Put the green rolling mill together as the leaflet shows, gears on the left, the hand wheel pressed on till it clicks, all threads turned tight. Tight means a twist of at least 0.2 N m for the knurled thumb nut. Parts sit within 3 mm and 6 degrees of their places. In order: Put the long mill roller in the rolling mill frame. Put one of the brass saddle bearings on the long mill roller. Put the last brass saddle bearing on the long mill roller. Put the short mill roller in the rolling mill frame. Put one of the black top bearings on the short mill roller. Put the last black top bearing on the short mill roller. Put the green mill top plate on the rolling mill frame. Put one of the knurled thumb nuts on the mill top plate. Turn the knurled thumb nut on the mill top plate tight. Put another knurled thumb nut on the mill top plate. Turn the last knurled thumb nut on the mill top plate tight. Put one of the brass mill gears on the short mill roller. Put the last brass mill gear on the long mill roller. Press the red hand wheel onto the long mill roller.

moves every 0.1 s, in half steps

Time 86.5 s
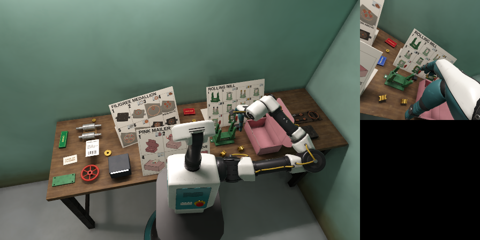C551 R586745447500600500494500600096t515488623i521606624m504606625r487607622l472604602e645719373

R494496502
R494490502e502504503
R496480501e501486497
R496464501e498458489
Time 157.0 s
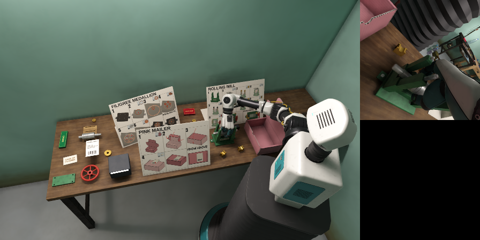C551 R585812476481598496520500402032t515523624i523570625m506571626r490543556l478542551e650749466

R501508497
R501502497
hold
R501494497
R501492497
hold
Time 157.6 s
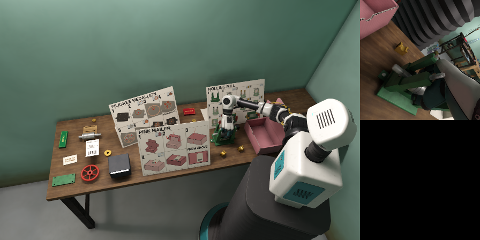C551 R585814476481598496520500402032t515523624i523570625m506571626r490543556l478542551e650750465

hold
R501498497t501519496i499491498m500490497
R501500497t500499500i500499500m500499500
Rt500498500i500502500m500502500
Rt500497500i500504500m500504500
Rt500491500i500511500m500511500r500499502l500499501
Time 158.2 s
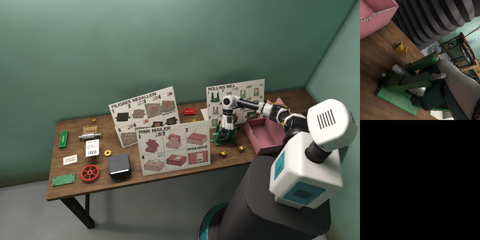C551 R585814476481598496520500402038t515520624i523572625m506573626r490543556l478542551e650751465

Rt500489499i500511500r500500504l501497503
Rt500493500i500507500m500506500r500499505l500499504
R499492498t500498500m500501499r500497505l500499503
R499466498i501500500r500497504l500501504
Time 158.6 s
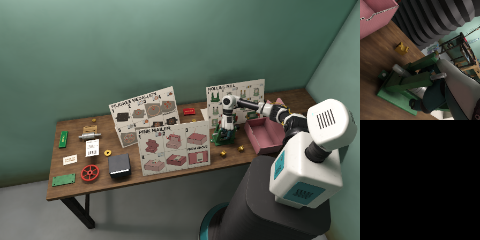C551 R585814476481598496520500402056t515511624i523581625m506582626r490542561l478540555e650750465

R499436498t500501500r500498503l501499504
R501408497t500501500r500500502l501499504
R501396497r500500502
R501388497
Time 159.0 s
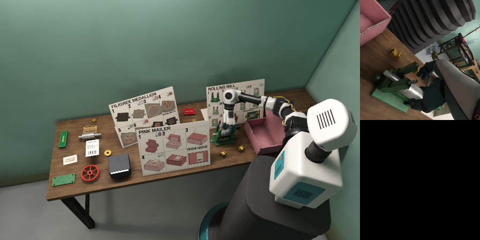C551 R585799476481598497520500402055t515512624i524581625m506581625r490540565l479539559e654741471

R496388498498502501500r500500501
R480398499496508505500
R463414499495514511500
R450444498494520516500
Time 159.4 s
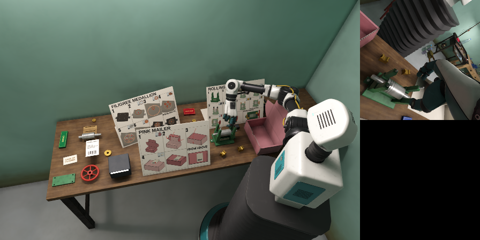C551 R581780476478598496516499401054t515512624i524581625m506581625r490540565l479539559e656726477

R446470495493522519500
R449488493493522519500
R459494494495518518500
R475496495498512511500
